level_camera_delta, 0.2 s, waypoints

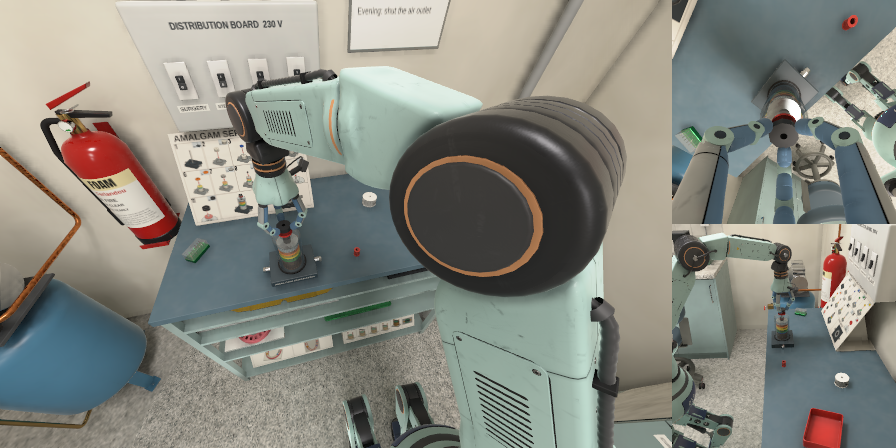R -126 386 376, -1 100 0, 42 0 -91, 31, tips 0 -23 147, 19 12 147, -21 13 147. Base. Head -11 46. Camera 573, 0 72 70, 100 0 0

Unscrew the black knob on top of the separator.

R500500500500553500507t500496500i503503500m496501500 E499500
